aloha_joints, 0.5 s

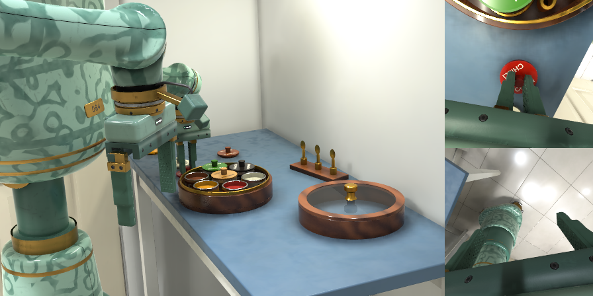R joints 80 59 -97 114 -130 92 -151, 386 -277 224, 0 0 -100, 0 -100 0, 110. L joints -36 9 25 118 54 -103 -35, 129 402 23, -1 1 -100, -76 -64 0, 13. Torso joints 519. Base. Camera 800 -1038 550, -36 89 -29, 93 36 -5
[-0.636, 0.156, 0.443, 2.052, 0.937, -1.799, -0.617, 0.12, 1.399, 1.036, -1.692, 1.995, -2.265, 1.613, -2.633, 1.00, 0.519, 0.000, 0.000, 0.000]

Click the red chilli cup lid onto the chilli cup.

[-0.589, 0.169, 0.397, 2.321, 1.141, -2.215, -0.307, 0.00, 1.400, 1.035, -1.692, 1.994, -2.265, 1.614, -2.634, 1.00, 0.519, 0.000, 0.000, 0.000]
